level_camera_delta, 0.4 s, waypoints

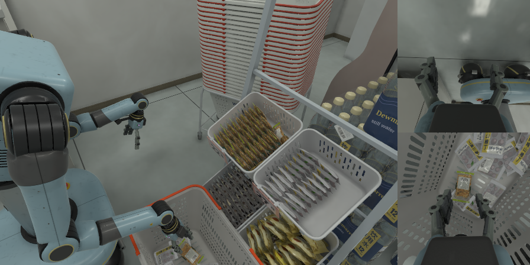R -59 1010 488, 30 95 -1, -46 14 -88, 52. L -338 885 954, -28 95 -17, 53 0 -85, 104. Camera 1149, 0 65 76, 100 0 0

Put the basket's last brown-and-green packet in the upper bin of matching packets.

R522606505505504512500 L500500500
